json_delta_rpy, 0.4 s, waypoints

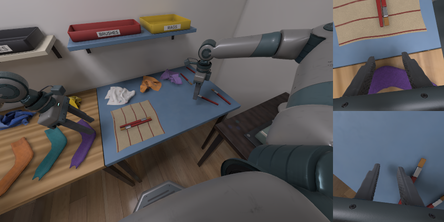R 534 -398 75, 0 0 -100, 67 -74 0, 38. L 519 183 100, 0 -34 -94, -100 0 0, 59. Base. Head -23 49. Camera 126 -30 530, 60 -25 -76, -38 -92 0

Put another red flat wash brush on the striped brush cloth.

{"right": {"position": {"x": 8.8, "y": -94.0, "z": -15.7}, "rotation": {"roll": -0.3, "pitch": -0.1, "yaw": -12.5}, "grip": 0.32}, "left": {"position": {"x": 0.2, "y": -0.3, "z": 0.2}}}
